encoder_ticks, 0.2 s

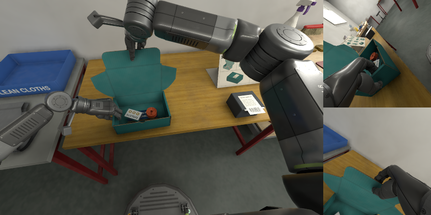R joints 101 12 -83 86 56 -75 73, 577 68 287, 14 15 -98, 98 11 16, 5, tips 15 37 125, 24 57 126, 7 57 125, -10 40 66, -22 39 60. L joints 42 55 -47 104 94 -56 -60, 452 179 55, 23 -15 -96, -7 98 -17, 13, tips 15 -33 124, 23 -63 125, 6 -59 126, -10 -40 66, -22 -39 60. Torso joints 267. Base. Head -5 49. Camera 100 -5 570, 61 -6 -79, -8 -100 1
3197,2185,1104,3024,2685,1192,2875,5,15,37,125,24,57,126,7,57,125,-10,40,66,-22,39,60,2530,2671,1511,3233,3122,1413,1363,13,15,-33,124,23,-63,125,6,-59,126,-10,-40,66,-22,-39,60,267,0,0,2048,1994,2603

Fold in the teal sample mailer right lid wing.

3196,2185,1104,3024,2685,1193,2876,0,15,36,124,24,51,126,7,52,125,-10,40,66,-21,39,60,2530,2670,1511,3232,3122,1413,1363,7,15,-37,124,23,-61,125,6,-57,125,-10,-40,66,-21,-39,60,267,0,0,2048,1993,2603
